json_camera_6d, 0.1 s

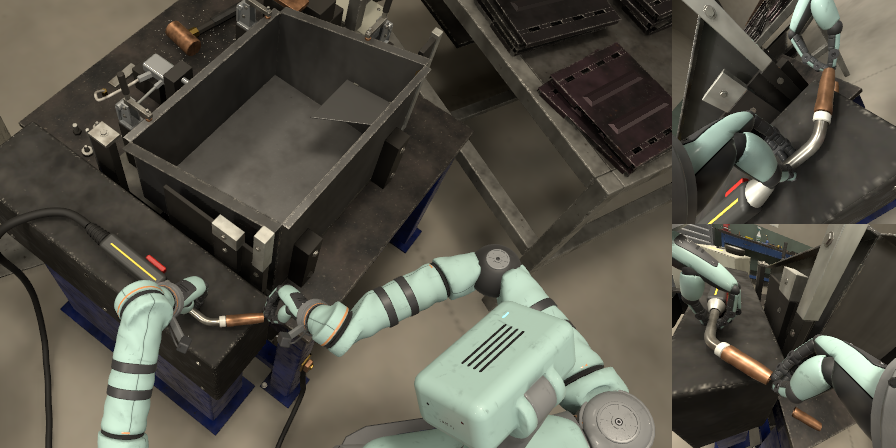R -128 172 1232, -57 47 67, -22 -88 43, 0, tips 10 32 103, 18 38 102, 3 40 105. L -269 154 1220, -14 46 88, -53 71 -46, 8, tips 4 -20 104, 17 -40 103, 4 -42 102. Camera 1982, 14 -46 -88
{"right": {"position": [-0.128, 0.172, 1.232], "rotation": [-0.790, -0.097, -0.605, -0.218, -0.879, 0.425], "gripper": 0.000, "thumb": [0.010, 0.032, 0.103], "index": [0.018, 0.038, 0.102], "middle": [0.003, 0.040, 0.105]}, "left": {"position": [-0.269, 0.154, 1.220], "rotation": [0.835, 0.531, -0.143, -0.531, 0.711, -0.460], "gripper": 0.008, "thumb": [0.004, -0.020, 0.104], "index": [0.017, -0.040, 0.103], "middle": [0.004, -0.042, 0.102]}}

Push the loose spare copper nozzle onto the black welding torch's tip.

{"right": {"position": [-0.121, 0.170, 1.233], "rotation": [-0.788, -0.098, -0.608, -0.220, -0.878, 0.425], "gripper": 0.000, "thumb": [0.010, 0.035, 0.102], "index": [0.020, 0.047, 0.106], "middle": [0.003, 0.040, 0.105]}, "left": {"position": [-0.263, 0.154, 1.222], "rotation": [0.832, 0.534, -0.151, -0.538, 0.710, -0.454], "gripper": 0.000, "thumb": [0.018, -0.065, 0.083], "index": [0.016, -0.024, 0.092], "middle": [0.004, -0.035, 0.098]}}
